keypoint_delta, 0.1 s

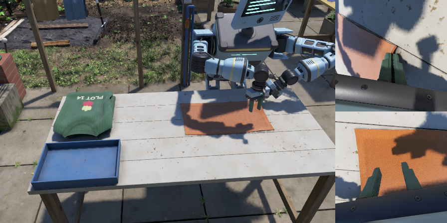R 463 897 1145, 4 100 -6, -93 1 -37, 41. L 549 972 1331, -71 70 -7, 70 72 5, 3. Base. Camera 1798, 0 63 78, 100 0 0

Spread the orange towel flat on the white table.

R527510490500501499489499504 L500500500497497500503503501 B500500500
